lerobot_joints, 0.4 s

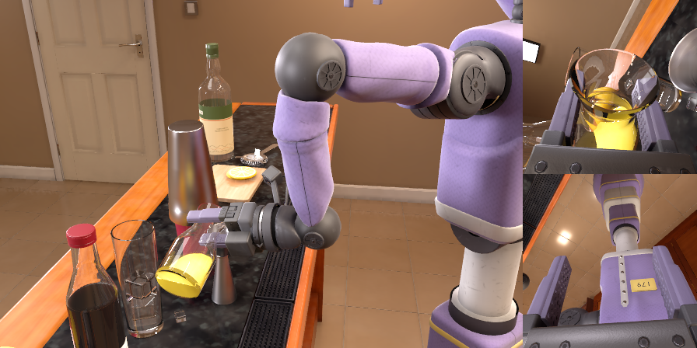R joints 148 -12 -133 41 -17 107 -139, 327 37 456, 0 0 -100, 0 -100 0, 68. L joints -12 110 -74 121 -46 -88 -80, 189 487 162, 78 61 -17, 8 -36 -93, 42. Torso joints 579. Camera -422 791 538, 76 -52 -39, -57 -82 -2
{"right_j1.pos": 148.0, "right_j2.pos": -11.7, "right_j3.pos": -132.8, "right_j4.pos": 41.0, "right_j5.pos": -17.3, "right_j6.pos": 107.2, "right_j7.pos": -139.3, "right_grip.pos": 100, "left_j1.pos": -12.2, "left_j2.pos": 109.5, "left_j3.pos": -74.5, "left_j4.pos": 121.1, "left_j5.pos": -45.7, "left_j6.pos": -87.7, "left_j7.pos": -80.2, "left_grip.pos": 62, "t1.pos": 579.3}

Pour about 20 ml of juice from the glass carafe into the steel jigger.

{"right_j1.pos": 148.0, "right_j2.pos": -11.6, "right_j3.pos": -132.8, "right_j4.pos": 41.1, "right_j5.pos": -17.3, "right_j6.pos": 107.2, "right_j7.pos": -139.3, "right_grip.pos": 100, "left_j1.pos": -12.3, "left_j2.pos": 109.6, "left_j3.pos": -74.5, "left_j4.pos": 121.2, "left_j5.pos": -45.6, "left_j6.pos": -87.8, "left_j7.pos": -80.7, "left_grip.pos": 49, "t1.pos": 579.3}
